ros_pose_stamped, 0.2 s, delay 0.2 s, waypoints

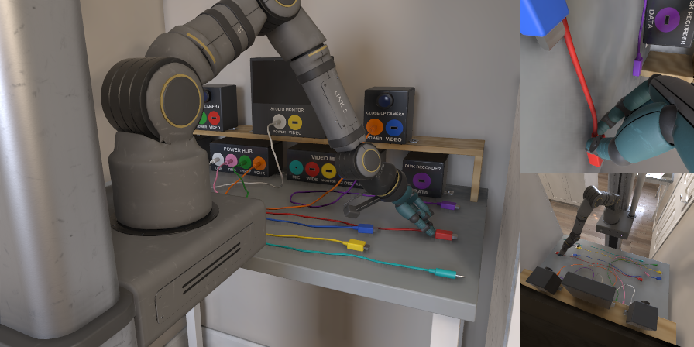R 466 -304 12, -3 -68 -73, 100 0 -4, 0, tips 13 29 105, 14 48 105, 6 36 60. Base. Camera -379 -392 363, 84 46 -28, 47 -88 -3
pose: {position: {x: 0.4656, y: -0.3036, z: 0.0121}, orientation: {x: 0.652, y: 0.663, z: -0.272, w: 0.248}}
gripper: {position: 0.0002}
thumb: {thumb_x: 0.0128, thumb_y: 0.0294, thumb_z: 0.1046}
index: {index_x: 0.0139, index_y: 0.0481, index_z: 0.1055}
middle: {middle_x: 0.0057, middle_y: 0.0363, middle_z: 0.0600}
base: {forward: 0.0000, left: 0.0000, turn_left: 0.000}

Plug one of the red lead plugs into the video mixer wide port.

pose: {position: {x: 0.4656, y: -0.3036, z: 0.0271}, orientation: {x: 0.651, y: 0.663, z: -0.274, w: 0.246}}
gripper: {position: 0.0000}
thumb: {thumb_x: 0.0137, thumb_y: 0.0383, thumb_z: 0.1021}
index: {index_x: 0.0153, index_y: 0.0394, index_z: 0.1022}
middle: {middle_x: 0.0057, middle_y: 0.0363, middle_z: 0.0570}
base: {forward: 0.0000, left: -0.0001, turn_left: 0.000}
